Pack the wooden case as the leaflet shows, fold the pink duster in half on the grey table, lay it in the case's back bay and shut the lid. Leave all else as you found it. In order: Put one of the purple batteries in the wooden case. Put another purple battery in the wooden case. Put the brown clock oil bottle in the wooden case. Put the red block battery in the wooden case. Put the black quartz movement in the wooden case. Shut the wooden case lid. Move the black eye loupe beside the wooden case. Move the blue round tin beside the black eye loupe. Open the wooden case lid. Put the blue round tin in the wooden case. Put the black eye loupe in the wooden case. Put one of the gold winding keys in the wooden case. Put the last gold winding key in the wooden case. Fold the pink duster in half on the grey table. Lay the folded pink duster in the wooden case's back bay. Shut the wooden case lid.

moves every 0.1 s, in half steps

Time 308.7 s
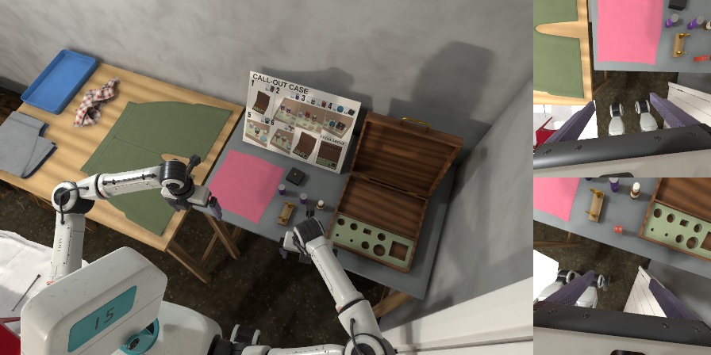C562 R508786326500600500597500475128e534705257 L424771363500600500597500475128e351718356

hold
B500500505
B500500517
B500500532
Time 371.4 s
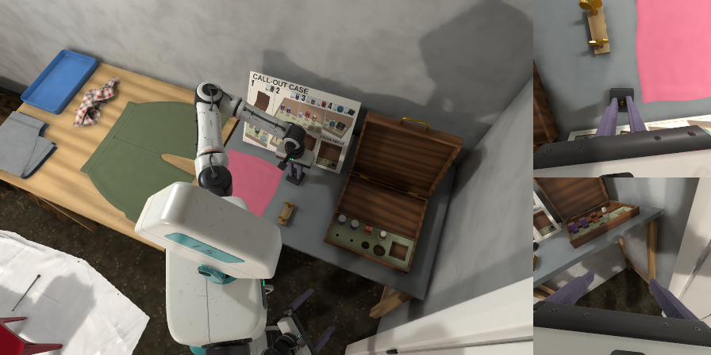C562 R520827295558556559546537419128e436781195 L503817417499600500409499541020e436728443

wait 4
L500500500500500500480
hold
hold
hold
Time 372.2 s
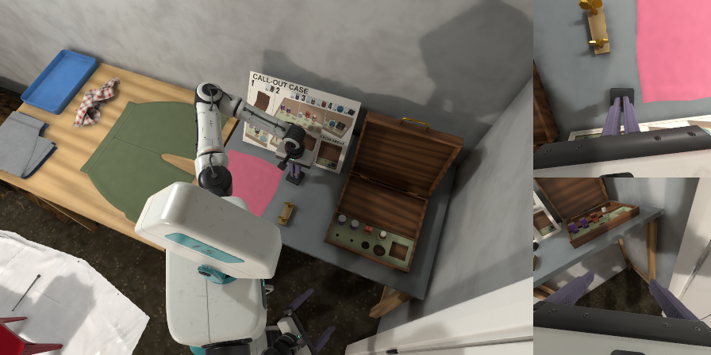C562 R520827295558556559546537419128e436781195 L503817417500600500409500541007e436728443

hold
hold
L500484500
L502454498
L513432487
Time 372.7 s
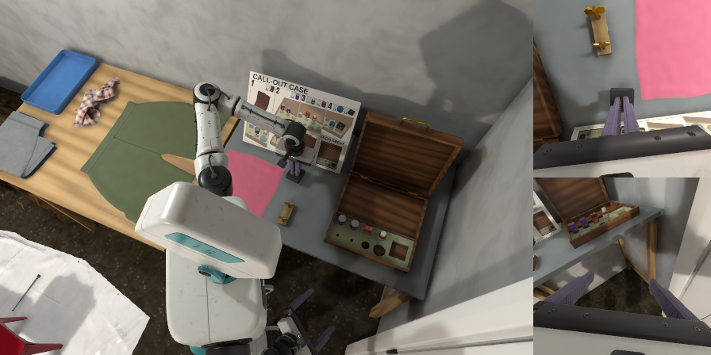C562 R520827295558556559546537419128e436781195 L503810416500600500409500540007e435728443

L531424471500498500500
L553436453
L569464437500496502500e600496505
Re500496502 L578486428e615490496
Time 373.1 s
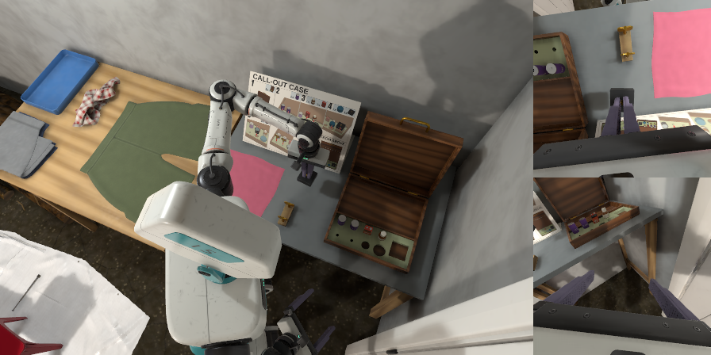C562 R520826295558556559546537419128e436780195 L516799405499600500408499538007e449728444

L582496428500496500500e614492486
L582500428500496498500e611494476
L580500426498496498500e604494469
L582500426498496498500
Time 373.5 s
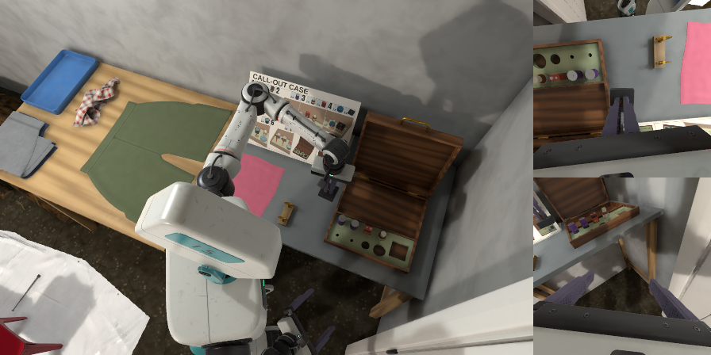C562 R520827295558556559546537419128e436781195 L534799389499600500407499536007e474726438

L580500426500496498500
L580500426500496498500
L582500428500496498500
L580500428498496498500
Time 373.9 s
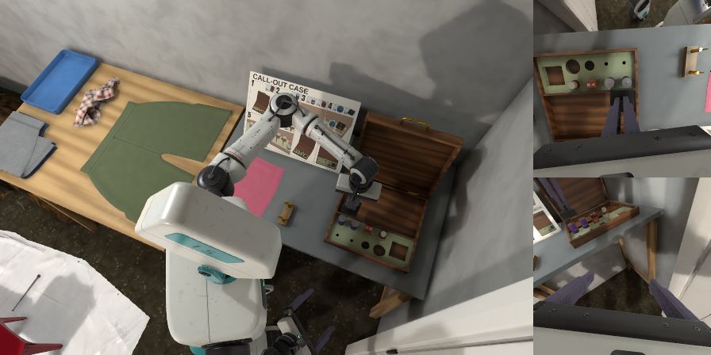C562 R520827295558556559546537419128e436781195 L552799373499600500406499533007e496726426

L580500428498496498500e576498426
L582500428500496498500e571494419
L582498428500496498500
L582500428500496498500
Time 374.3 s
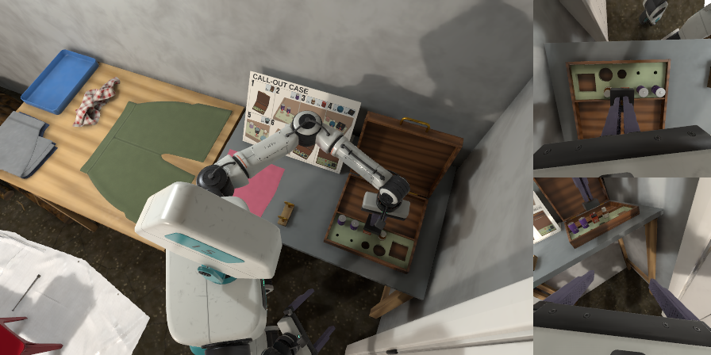C562 R520827295558556559546537419128e436781195 L569798357498600500405498530007e512726408

L582500428500496496500
L580504430500496496500
L577512434
L559528452500498498500
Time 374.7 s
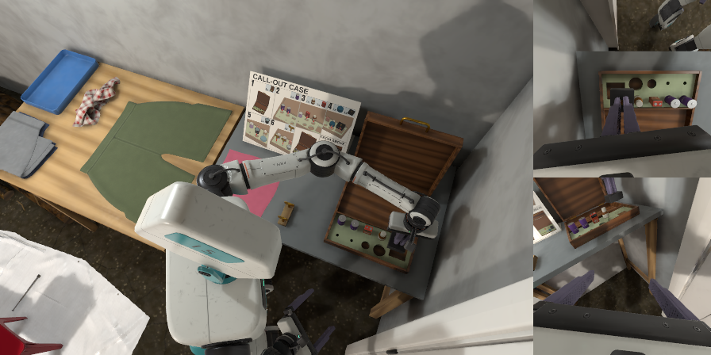C562 R520827295558556559546537419128e436781195 L586800341498600500404498527007e522728383

L528546479
L508544499
L502524504
hold
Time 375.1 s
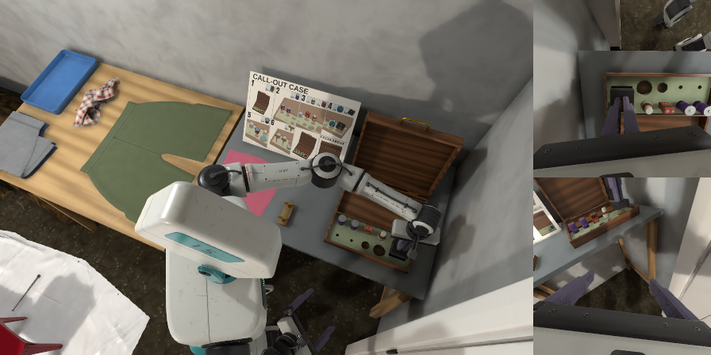C562 R520827295558556559546537419128e436780195 L588807340499600500404499527007e523733376

L500500502
hold
hold
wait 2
L500514500
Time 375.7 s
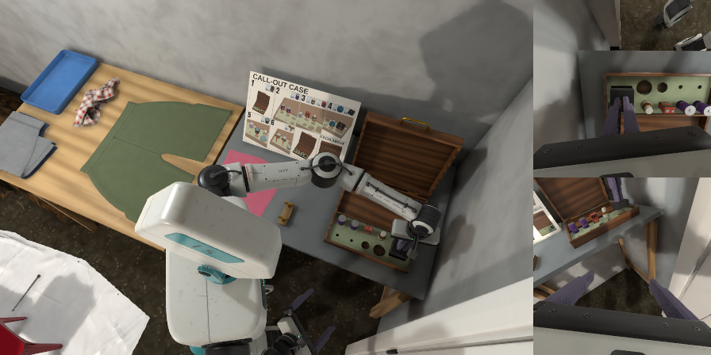C562 R520827295558556559546537419128e436780195 L588807340499600500404499527007e523733377

L500526500
L500528498
L500522500
L500518500
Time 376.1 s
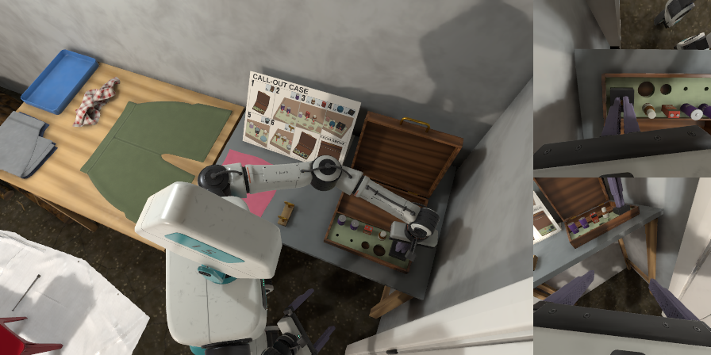C562 R520827295558556559546537419128e436780195 L588813340499600500404499527007e523736375

L500514500
L500508500
hold
hold
L500500500500500500515
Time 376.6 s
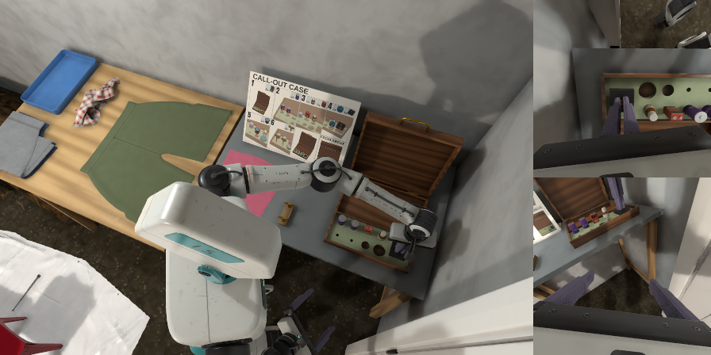C562 R520827295558556559546537419128e436780195 L588815340500600500404499527007e523737375

hold
hold
hold
L500496500
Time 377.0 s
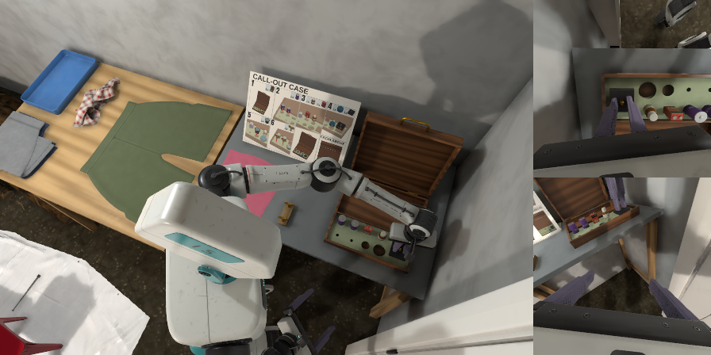C562 R520827295558556559546537419128e436780195 L588815340499600500404499527022e523737375

L500472500e499478508
L500442500e501462510
L500416500e501454510
L500404502500498500500e499450510
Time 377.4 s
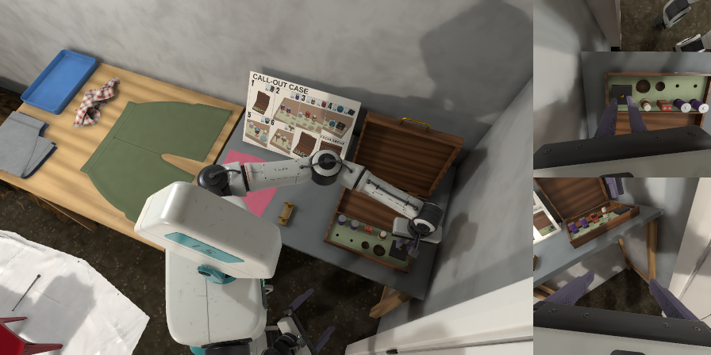C562 R520827295558556559546537419128e436780195 L588803340500600500404500527022e523730377

L499398506500496500500
L501394508500496498500
L501396514500492498500
L500398522500488496500
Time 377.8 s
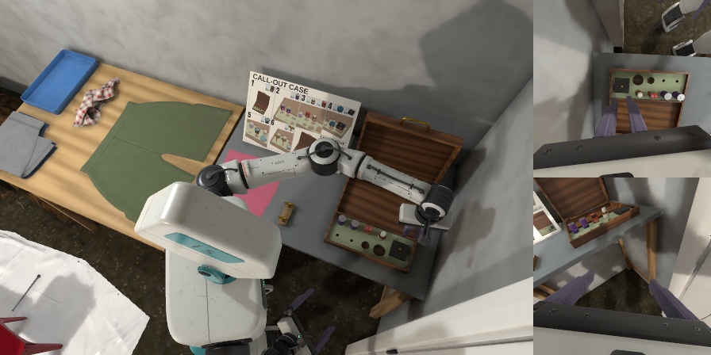C562 R520827295558556559546537419128e436780195 L588777343502600500402502522022e522719379

L501402530499484494500e490444519
L502404536499482494500
L503408547501476492500
L504414555501472490500
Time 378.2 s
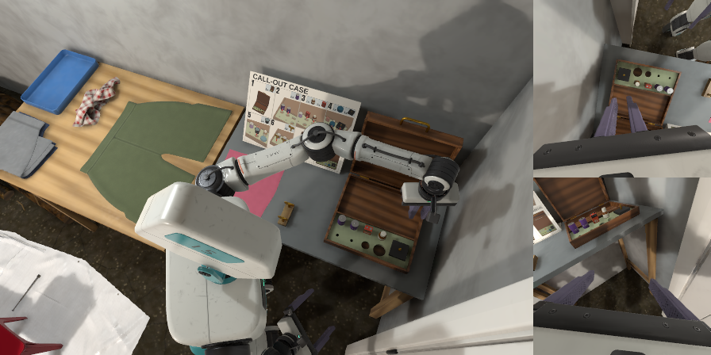C562 R520827295558556559546537419128e436781195 L589757352508600501400508505022e519707384

L506424561499468488500
L505434563499468488500
L505446565501468488500
L505456565501468488500
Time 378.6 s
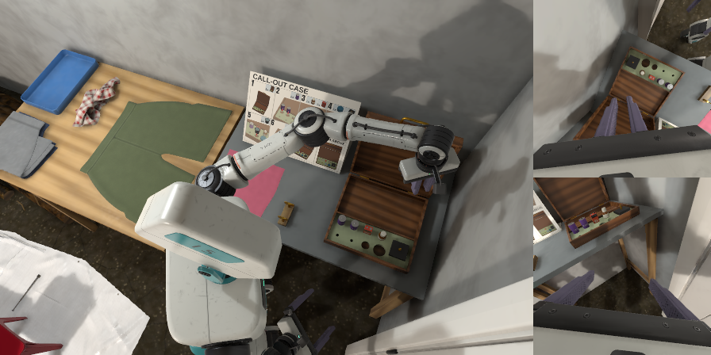C562 R520827295558556559546537419128e436781195 L590744364516599503403516484022e515701392

L505462565499466488500e476480536
L503468565499466488500
L503472563501468488500
L505476565501468486500
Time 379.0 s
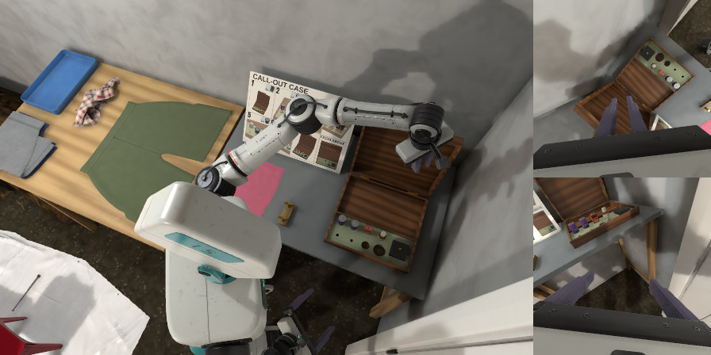C562 R520827295558556559546537419128e436780195 L591736380525596509413527458022e510698400

L505480565501468486500
L505484567499468488500
L503486565499466488500
L503488565501466488500e479494524
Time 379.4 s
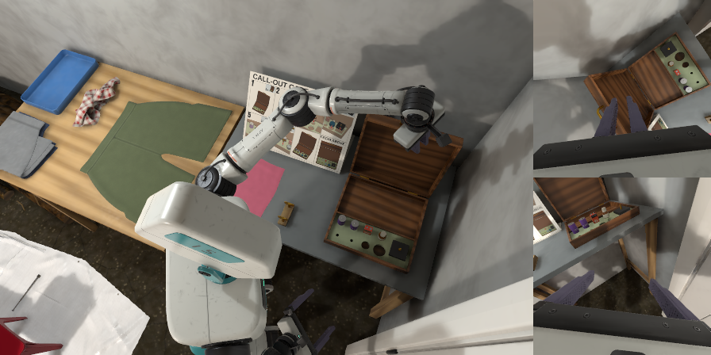C562 R520827295558556559546537419128e436780195 L592732395531594517430534437022e506697406

L503490567501468488500e480494522
L503494567499468486500
L503496565499468486500
L503496563501468488500
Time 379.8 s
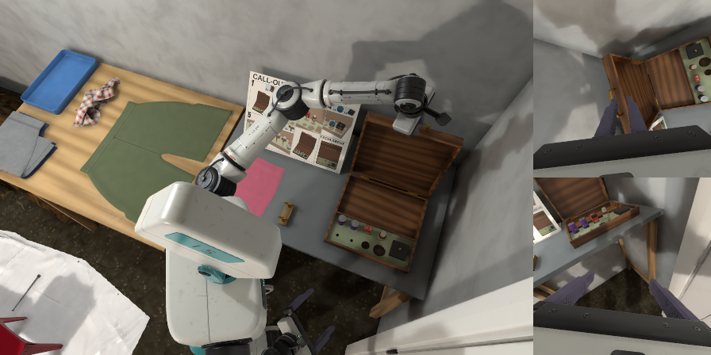C562 R520827295558556559546537419128e436781195 L592731407535591524448540424022e502697412

L502498553501474490500
L502498538501480492500
L500500522
hold
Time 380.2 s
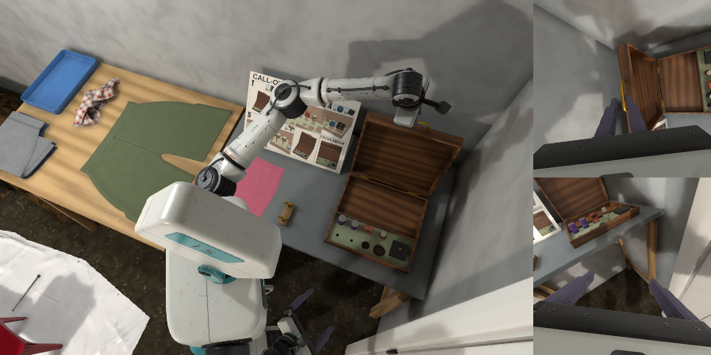C562 R520827295558556559546537419128e436780195 L592731416536588529463543417022e500698414

L500500500500500500500
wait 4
L509520507
L517540512
L520548516
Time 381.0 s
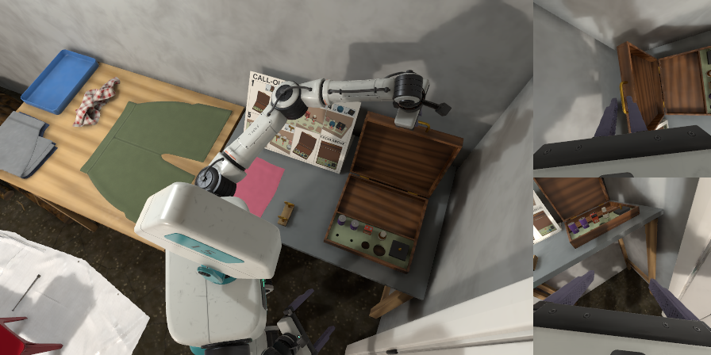C562 R520827295558556559546537419128e436781195 L594735417536588529463543417022e501700414

L517540514
L509524507
hold
hold
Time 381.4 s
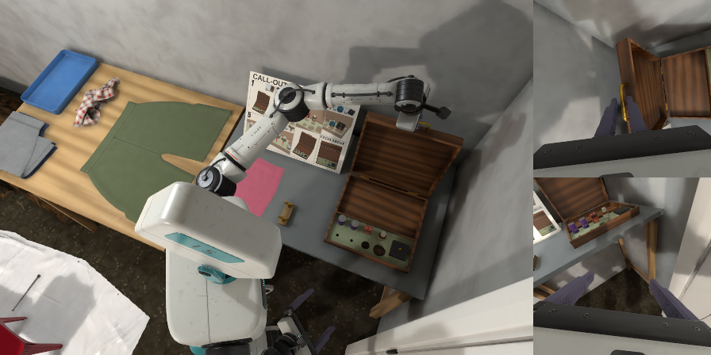C562 R520827295558556559546537419128e436780195 L597741419536588529463543417022e502703414

L500500500
L500500500500500500494
hold
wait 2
L500500500500500500495
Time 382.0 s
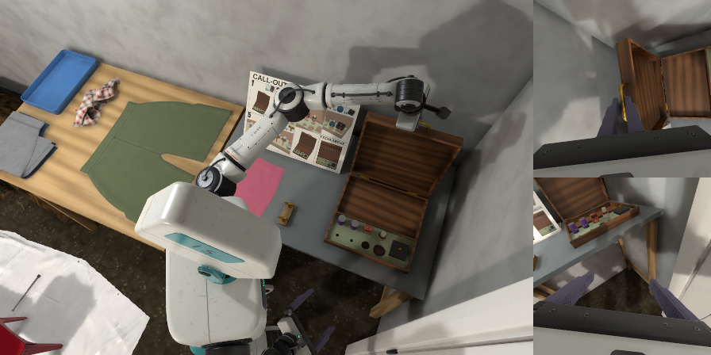C562 R520827295558556559546537419128e436781195 L597741419536588529463543417016e502703414

hold
L500500500500500500497
hold
L502498504500500500497
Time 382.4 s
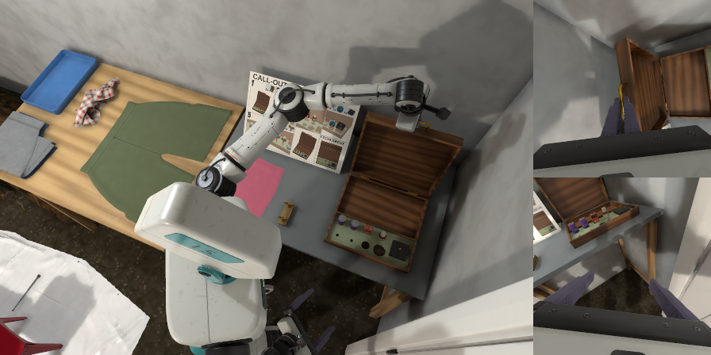C562 R520827295558556559546537419128e436781195 L597741419536589529462542418008e502703414

Le496494500
L500498498
L488494477500498500500
L475488449498498502500
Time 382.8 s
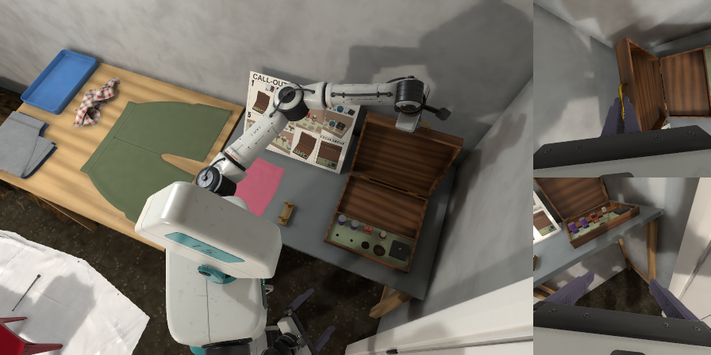C562 R520827295558556559546537419128e436780195 L596740417536589529462542418008e502702414

L464488424498496504500
L459494411497496506500
L457500409495498508500e501484488
L459508411493498507500
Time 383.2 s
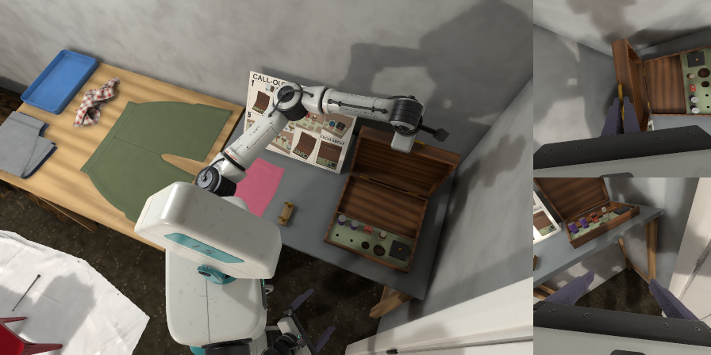C562 R520827295558556559546537419128e436780195 L587739399532590528462540416008e502699413

L464512422495498506500
L471514435495498506500
L479512453
L484510466
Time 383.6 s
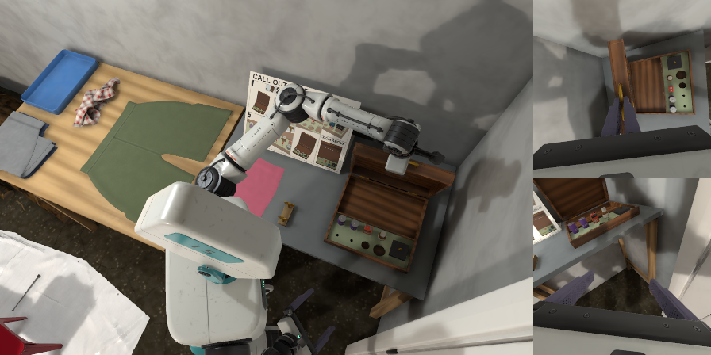C562 R520827295558556559546537419128e436780195 L581741385529592527462537415008e503699410

L487510472498500502500
L489508475498500504500
L494506485
hold
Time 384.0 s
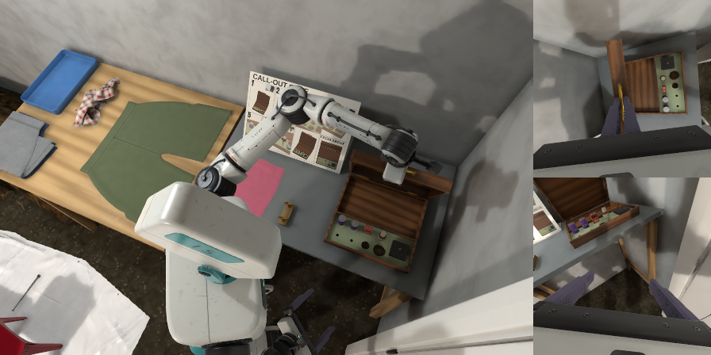C562 R520827295558556559546537419128e436780195 L579743380527593526462535415008e504699409

hold
L500500500
hold
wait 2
L487512472498500502500
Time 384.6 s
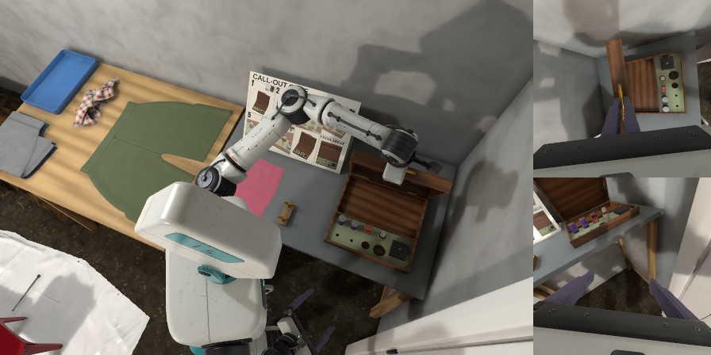C562 R520827295558556559546537419128e436780195 L578743379527593526462535414008e504699409

L476524445498498504500e510498485
L467538428497498506500e514500479
L464548422495500508500
L464558422495500508500
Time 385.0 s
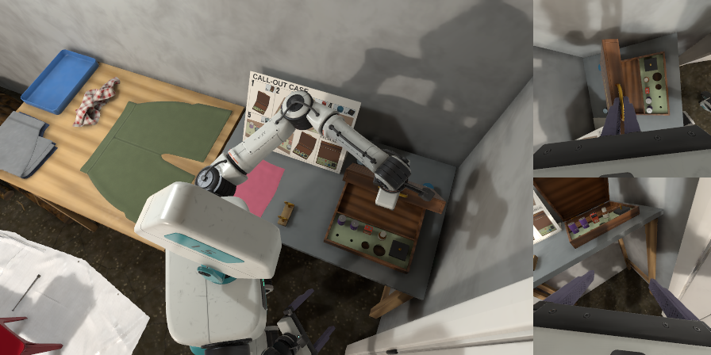C562 R520827295558556559546537419128e436780195 L571752363524594524462531413008e508699405

L464564424497500508500
L467570428497500508500
L469574432495500510504
L472580439495500510500e523528470
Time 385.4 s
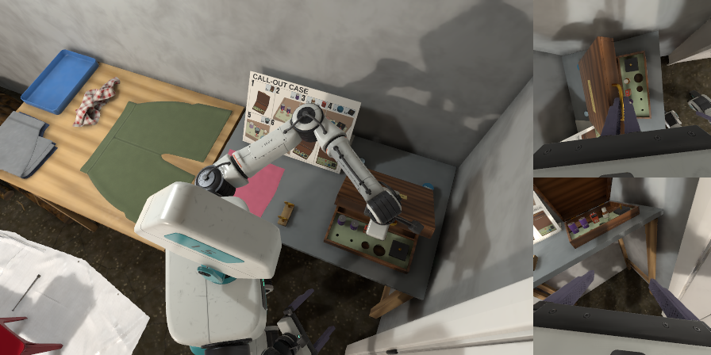C562 R520827295558556559546537419128e436780195 L564767347519596521462527412008e513705399

L474584443495500510500
L477588449497500508500
L479592453497502508500
L484594462497502508500
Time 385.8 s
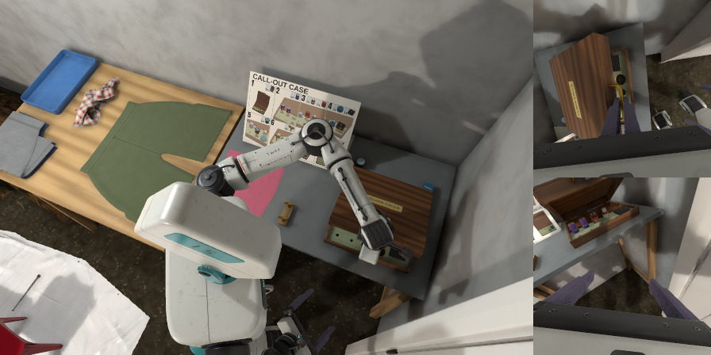C562 R520826295558556559546537419128e436781195 L559787336514597519461523411008e518713392

L485594468495502508500
L490588477497502508500e510542483
L494576483497502508500
L497556490
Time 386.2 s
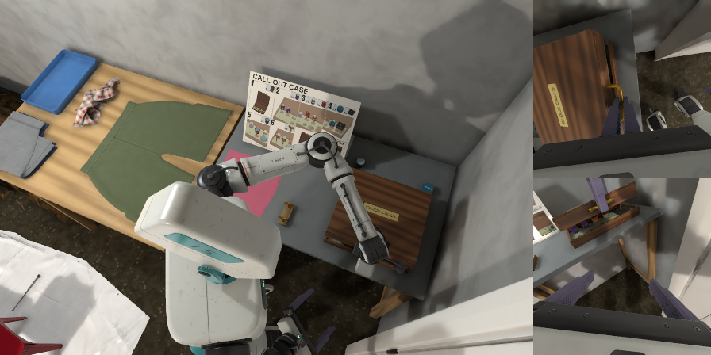C562 R520826295558556559546537419128e436780195 L556803331509598517461519410008e521724388

L499540494500502504500
L500532496
L500528498498502502500
L500516498
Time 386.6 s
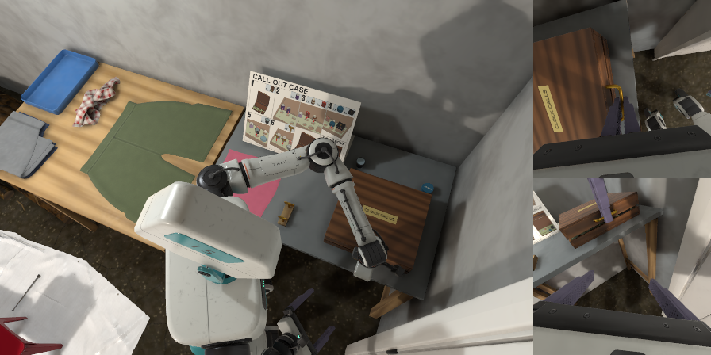C562 R520827295558556559546537419128e436780195 L556811330508598516461518410008e521728386

hold
L502500500
hold
L502498500500502500522
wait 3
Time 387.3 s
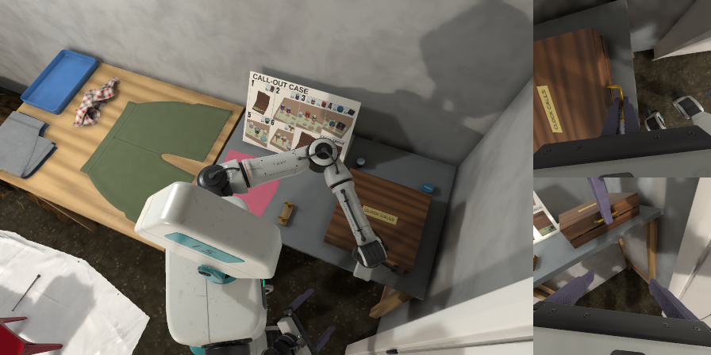C562 R520827295558556559546537419128e436780195 L556812330508598516460518410012e521729386

hold
hold
L498496500
L498476498
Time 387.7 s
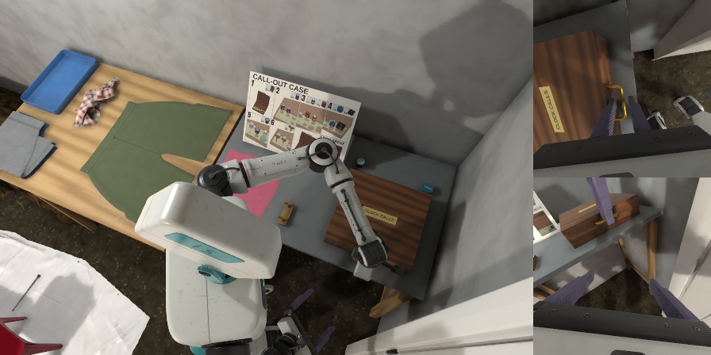C562 R520827295558556559546537419128e436780195 L556812330508598516460518410030e521729387

L498456500
L501456530
L505466567e482476552
L507472589e472478569
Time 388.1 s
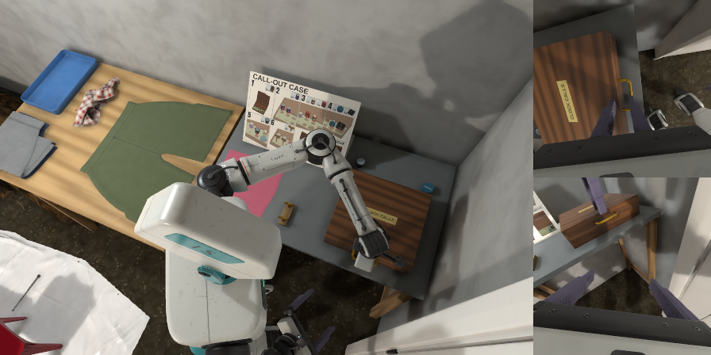C562 R520826295558556559546537419128e436780195 L556803337508598516460518410030e519724393

L508474597e466480573
L509478600500498502500
L511480602500496502500
L511488602498492502500
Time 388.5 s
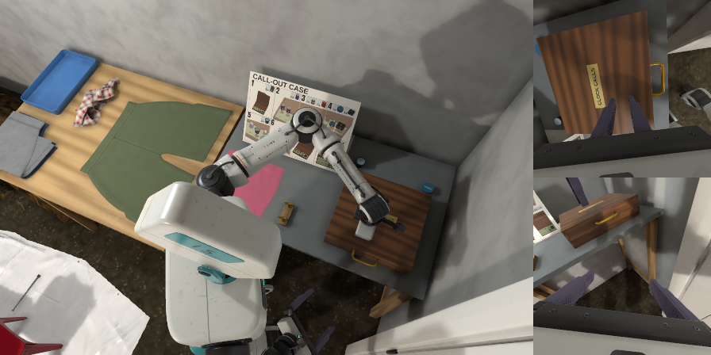C562 R520827295558556559546537419128e436780195 L558798359507599515461517409030e510721409

L511496602494490503500
L511506600492488503500
L512512598492486503500e457504546
L514512598492484503500
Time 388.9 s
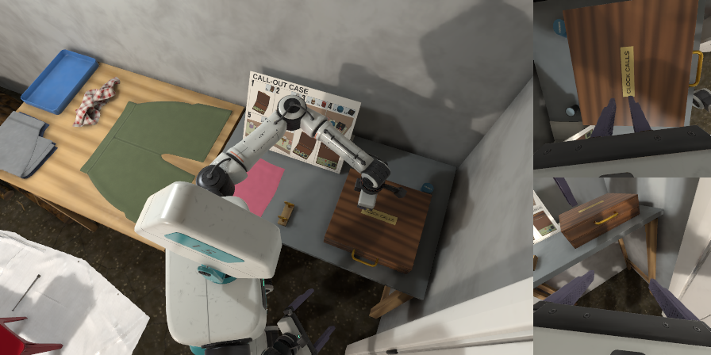C562 R520827295558556559546537419128e436780195 L561799381504599509469510405030e500722422

L515510600492484501500
L511512600494486501500
L511512600494490501500
L511508600494492501500
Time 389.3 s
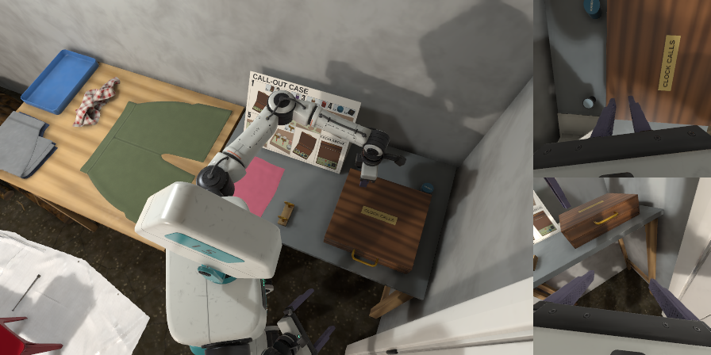C562 R520826295558556559546537419128e436781195 L564801403502600503479503402030e493725428

L509506602496492502500e483504512
L509508600498494502500e491500505
L510514592500494500500
L506530557500496500500
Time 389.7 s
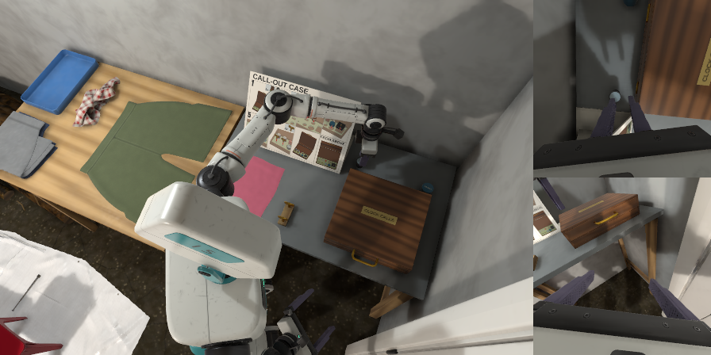C562 R520827295558556559546537419128e436780195 L565802422500600500483500401030e491726429

L502542522
L502532504
hold
hold
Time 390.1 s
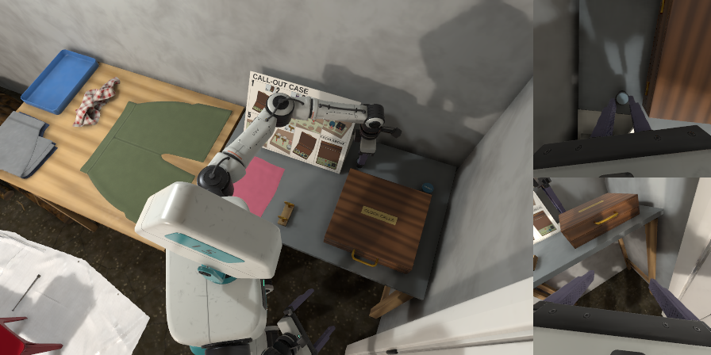C562 R520827295558556559546537419128e436780195 L566809427500600500484500401030e492729429

hold
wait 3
L500500500500500500518
hold
hold
